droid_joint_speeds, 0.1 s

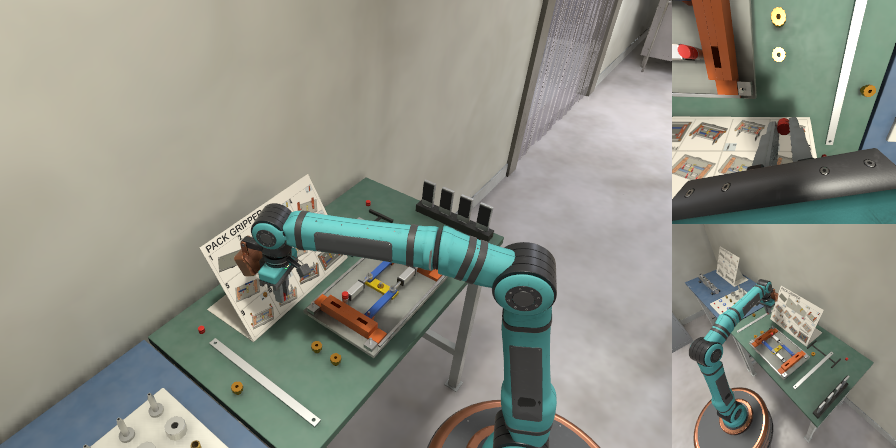R joints -22 6 87 0 87 8, 672 251 166, 0 0 -100, -25 97 0, 16. Base. Camera -21 850 1130, 50 -59 -63, -77 -63 -2

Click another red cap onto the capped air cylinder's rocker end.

[0.30, -0.25, 0.28, 0.00, -0.03, -0.30, 0.93, 0.000, 0.000, 0.00]
